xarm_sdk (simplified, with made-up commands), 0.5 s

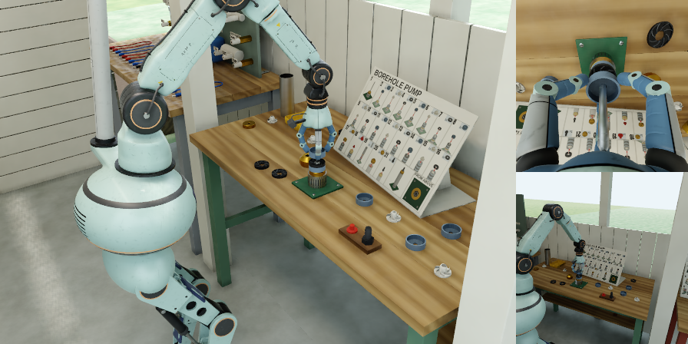R 458 -119 128, 0 0 -100, 54 84 0, 50, tips 0 -31 147, 30 17 147, -29 17 146. Base. Camera -421 -1302 880, 43 76 -49, 86 -52 -6
arm.set_servo_cartesian([457.7, -118.6, 128.3, 179.8, 0.0, 147.2])
arm.set_gripper_position(299)
arm.move_thumb(0.0, -31.1, 146.6)
arm.move_index(29.7, 16.9, 146.6)
arm.move_middle(-29.4, 16.7, 146.5)
base.move(0.0, 0.0, 0.0)

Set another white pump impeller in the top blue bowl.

arm.set_servo_cartesian([468.5, -101.5, 221.8, 179.8, 0.0, 147.2])
arm.set_gripper_position(374)
arm.move_thumb(0.0, -40.1, 146.6)
arm.move_index(33.8, 19.5, 146.6)
arm.move_middle(-34.4, 19.2, 146.5)
